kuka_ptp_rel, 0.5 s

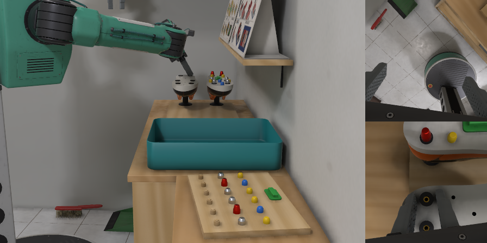R joints 79 -1 -80 65 -134 94 87, 737 58 161, 45 -21 -87, -42 -91 1, 28. L joints 143 53 -125 94 120 -98 34, 552 373 437, 0 0 -100, 0 -100 0, 110. Torso joints 611. Base. Camera -349 -1546 431, 53 81 -24, 84 -55 0

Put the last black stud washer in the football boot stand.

R: PTP_REL {A1 2.13, A2 3.45, A3 1.97, A4 6.14, A5 2.36, A6 3.76, A7 0.12}
R: GRIP(23.1)
L: PTP_REL {A1 0.06, A2 -0.06, A3 0.03, A4 0.09, A5 0.04, A6 -0.01, A7 0.13}
